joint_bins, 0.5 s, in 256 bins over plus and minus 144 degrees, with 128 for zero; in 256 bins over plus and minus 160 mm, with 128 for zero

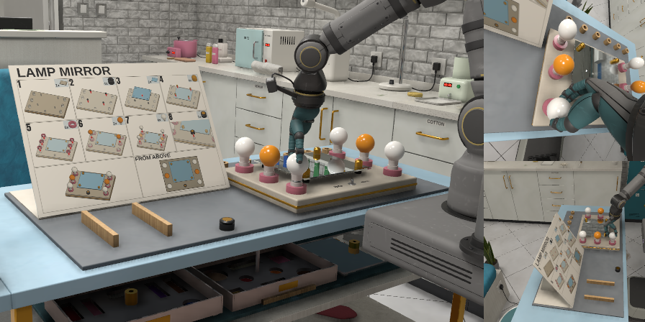R joints 2 10 35 118 -18 51 78, 366 187 944, -38 27 -89, 74 -50 -46, 34, tips 11 15 104, 20 61 105, 6 62 105. Torso joints 538. Base. Camera -549 951 1234, 80 -55 -24, -56 -83 4

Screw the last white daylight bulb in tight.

124 130 126 125 133 136 182 61 128 128 128 128 128 128 128 128 128 128 128 128 128
